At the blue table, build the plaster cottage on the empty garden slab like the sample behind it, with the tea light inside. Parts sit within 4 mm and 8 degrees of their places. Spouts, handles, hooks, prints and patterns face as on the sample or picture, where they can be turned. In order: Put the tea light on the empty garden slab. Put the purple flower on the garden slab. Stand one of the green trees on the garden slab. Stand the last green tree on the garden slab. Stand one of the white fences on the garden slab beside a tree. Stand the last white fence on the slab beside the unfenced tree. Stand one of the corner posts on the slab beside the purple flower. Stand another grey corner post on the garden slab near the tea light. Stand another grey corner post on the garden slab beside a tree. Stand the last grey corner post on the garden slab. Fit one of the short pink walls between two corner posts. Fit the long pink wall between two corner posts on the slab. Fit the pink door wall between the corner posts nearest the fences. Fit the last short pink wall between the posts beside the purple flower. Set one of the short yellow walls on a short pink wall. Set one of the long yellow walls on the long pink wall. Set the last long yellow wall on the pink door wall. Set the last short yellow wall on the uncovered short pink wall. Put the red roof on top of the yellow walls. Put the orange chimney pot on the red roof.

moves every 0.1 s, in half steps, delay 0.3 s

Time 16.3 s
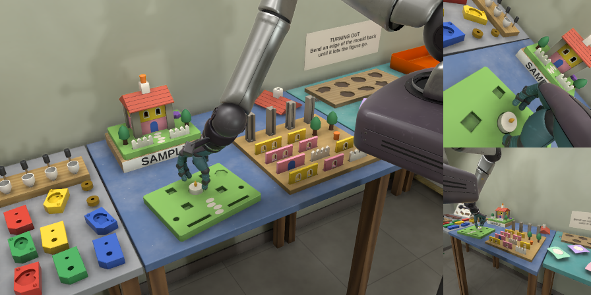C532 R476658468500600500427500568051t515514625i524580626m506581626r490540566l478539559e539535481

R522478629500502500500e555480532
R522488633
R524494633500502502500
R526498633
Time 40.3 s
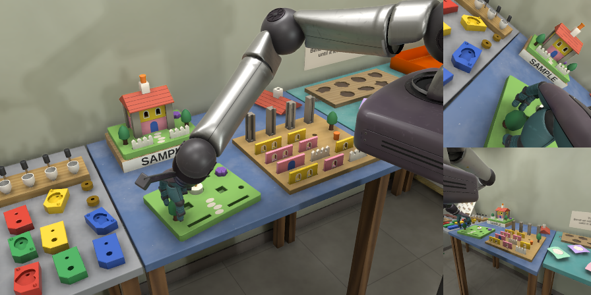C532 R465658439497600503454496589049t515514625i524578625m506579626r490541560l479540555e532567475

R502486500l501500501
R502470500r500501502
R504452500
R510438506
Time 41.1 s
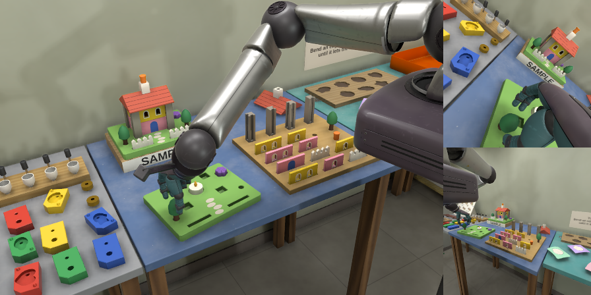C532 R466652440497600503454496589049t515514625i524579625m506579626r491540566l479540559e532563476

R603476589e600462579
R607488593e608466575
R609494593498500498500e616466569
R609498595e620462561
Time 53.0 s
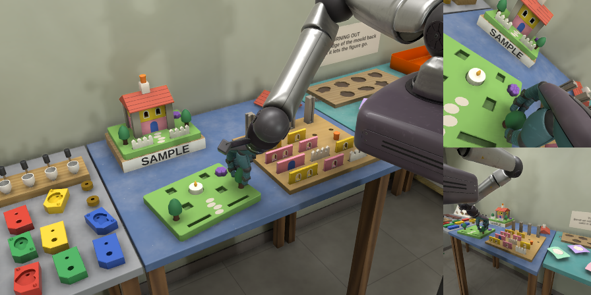C532 R506658469500600504454496589029t515523625i524567626m506568626r490542558l478542552e566557500

Rt500501500m500500499r500500505l500500502
Rl500500502
Rr500501503
R502492498r500500502l500500502
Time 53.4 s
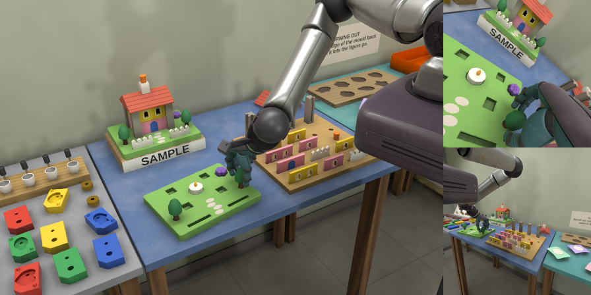C532 R505658469500600504454496589041t515518625i524574626m506575626r490539561l478539555e566558500

R502480498r500500501
R502462498l501500502
R504448502
R516438510e528454509
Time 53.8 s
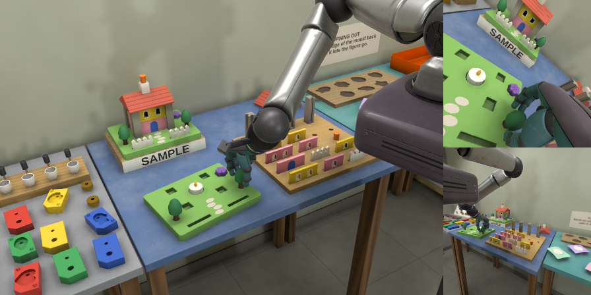C532 R506658468500600504454496589040t515519625i524574626m506574625r490540565l478539557e566557500

R535436519l500500501e548446515
R565448536e581446522
R591464551498502500500e607446523
R612486563e625450521
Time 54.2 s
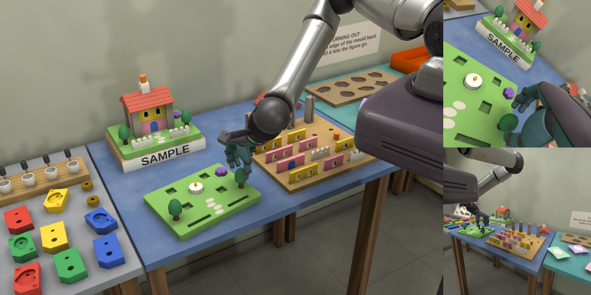C532 R506652468500600504454496589040t515519625i524574626m506574625r490540566l479539559e568552501

R620500567e634456514
R622512567498500500500e634462504
R622516567498500500500e638464496
R620520567e634466488
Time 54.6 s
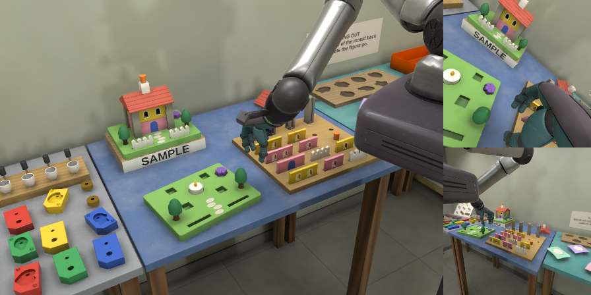C532 R518644476500600504454497589040t515519625i524574626m506574625r490540566l478539559e583543504

R618522565498500500500e623470479
R614526563498500498500e617472475
R608528559496502498500e607478471
R600534555
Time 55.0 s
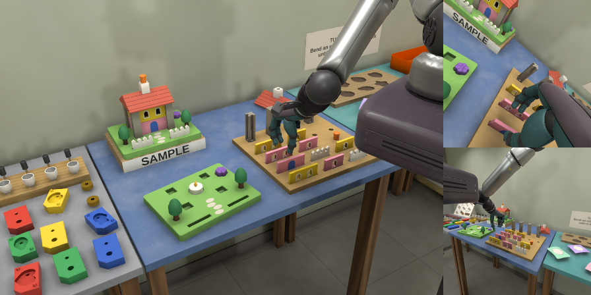C532 R538646488500600502454498589040t515519625i524574626m506574625r490540566l478539559e605537504

R587540548
R563548532
R539552519
R516546508
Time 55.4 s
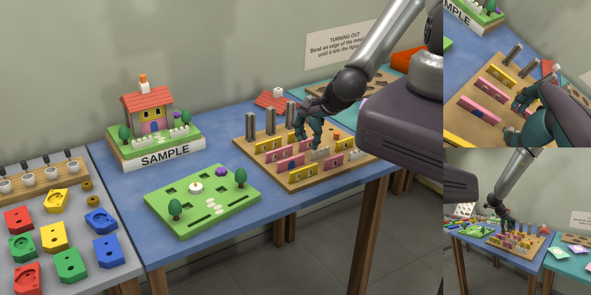C532 R556651498500600501455500589040t515519625i524574626m506574625r490540566l478539559e624533500

R506536502e508538504
Re506524502
hold
R500502498
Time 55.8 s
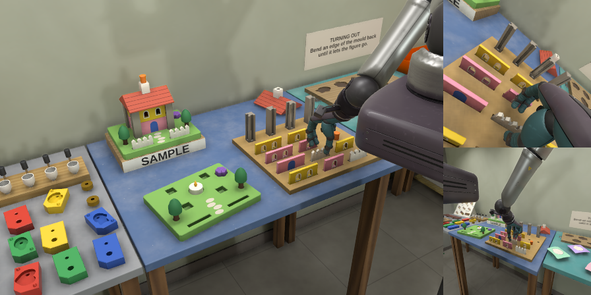C532 R565659503500600500455500589040t515519625i524574626m506574625r490540566l478539559e630538498

hold
hold
hold
hold
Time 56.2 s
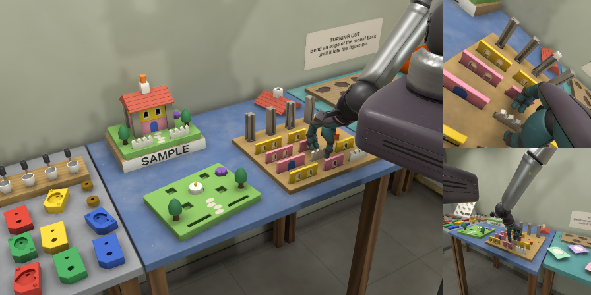C532 R565662503500600500455500589040t515519625i524574626m506574625r490540566l478539559e631541499

hold
R498498498
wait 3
Rt500507500i500494500m500496501
hold
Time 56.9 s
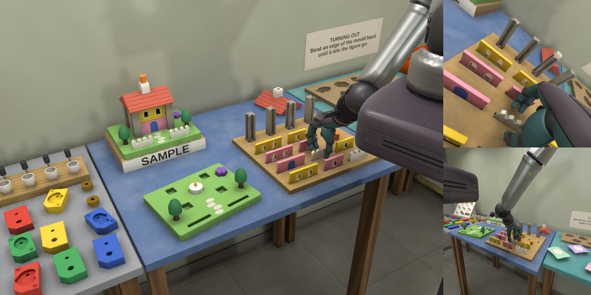C532 R565662503500600500455500589040t515519625i524574626m506574625r490540566l478539559e631541499

Rt500506500i500494500m500495500
Rt500506500i500494500m500494500
Rt499506500i500494500m500494500
Rt499506500i500494500m500494500
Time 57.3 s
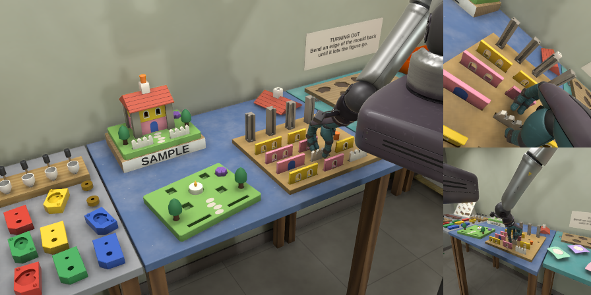C532 R564662503500600500455500589029t516525625i524569626m506571626r490540566l478539559e631541499

Rt500506500i500494500m500494500
Rt500506500i500494500m500494500
Rt500506499i500494499m500494499
Rt500506499i500493499m500494499
